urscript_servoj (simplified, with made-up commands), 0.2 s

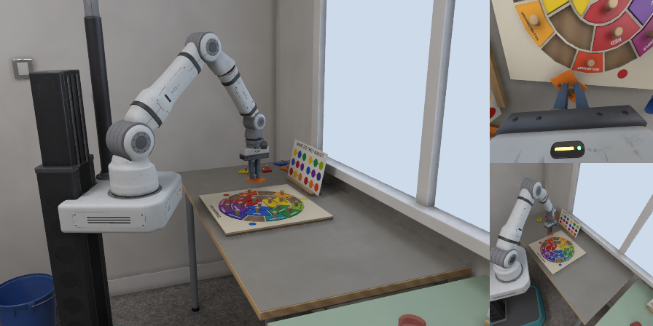R joints -49 43 102 1 36 -74, 415 411 74, -1 0 -100, -85 -53 1, 13. Torso joints 483. Base. Camera 482 -1238 575, -6 96 -26, 100 6 -2
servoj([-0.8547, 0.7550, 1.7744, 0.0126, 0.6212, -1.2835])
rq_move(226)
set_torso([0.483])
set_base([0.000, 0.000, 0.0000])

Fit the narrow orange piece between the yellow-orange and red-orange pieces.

servoj([-0.7719, 0.7656, 1.7836, -0.0060, 0.5974, -1.5515])
rq_move(255)
